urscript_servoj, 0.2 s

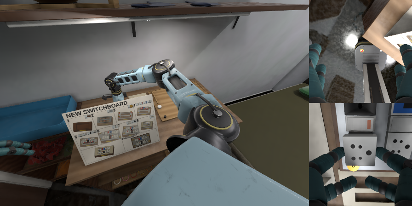R joints 89 44 -110 67 -80 71 -123, 565 -319 85, -1 4 -100, 81 -59 -3, 41, tips 19 -29 132, 19 28 130, -19 14 109, -19 -13 109. L joints 117 30 -114 85 -66 83 -42, 523 143 271, 0 0 -100, 0 -100 0, 112, tips 19 66 131, 19 -66 131, -19 -66 131, -19 66 131. Torso joints 706. Base. Head -54 46. Camera 102 -66 627, 40 -57 -72, -81 -58 0
servoj([1.5589, 0.7670, -1.9166, 1.1635, -1.3944, 1.2408, -2.1520]) # right
rq_move(162) # right
set_thumb([0.019, -0.029, 0.132]) # right
set_index([0.019, 0.028, 0.130]) # right
set_middle([-0.019, 0.014, 0.109]) # right
set_ring([-0.019, -0.013, 0.109]) # right
servoj([2.0493, 0.5254, -1.9980, 1.4814, -1.1455, 1.4485, -0.7299]) # left
rq_move(0) # left
set_thumb([0.019, 0.066, 0.131]) # left
set_index([0.019, -0.066, 0.131]) # left
set_middle([-0.019, -0.066, 0.131]) # left
set_ring([-0.019, 0.066, 0.131]) # left
set_torso([0.706])
set_base([0.000, 0.000, 0.0000])
set_head([-0.9490, 0.7994])

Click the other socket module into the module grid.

servoj([1.5365, 0.8397, -1.8916, 1.2204, -1.3776, 1.1605, -2.1824]) # right
rq_move(196) # right
set_thumb([0.019, -0.025, 0.131]) # right
set_index([0.019, 0.021, 0.129]) # right
set_base([0.000, 0.000, -0.0003])
set_head([-0.9463, 0.7989])
